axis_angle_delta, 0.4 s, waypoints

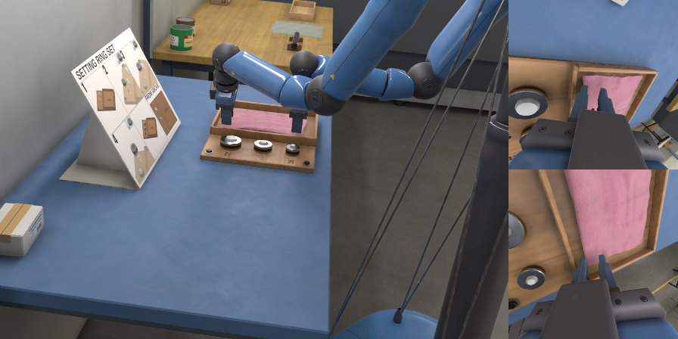R 474 62 64, 27 -32 -91, 58 -69 42, 22. L 629 191 64, 27 -33 -91, 58 -69 42, 22. Base. Camera -608 1342 722, 62 -65 -44, -69 -72 8

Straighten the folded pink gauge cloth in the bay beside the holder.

right position: -0.5 0.6 7.3; rotation: 0.42 -0.90 0.07 1.7; gripper: 7.2
left position: -0.5 0.6 7.3; rotation: 0.12 -0.99 -0.03 0.1; gripper: 6.2
base: 0.0 0.0 0.0
